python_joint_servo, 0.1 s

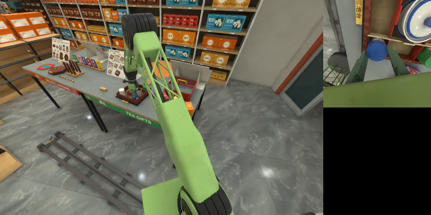R joints -11 48 91 0 41 -58, 926 164 75, 1 0 -100, 93 -36 1, 51. Torso joints 620. Base. Head -16 43. Camera 19 172 746, 70 -20 -69, -28 -96 0
arm.servo_j([-0.188, 0.831, 1.587, -0.005, 0.719, -1.014])
arm.gripper.move(0.051)
torso.move(0.620)
base.move(0.000, 0.000, 0.000)
head.move(-0.280, 0.757)

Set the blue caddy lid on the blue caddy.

arm.gripper.move(0.066)
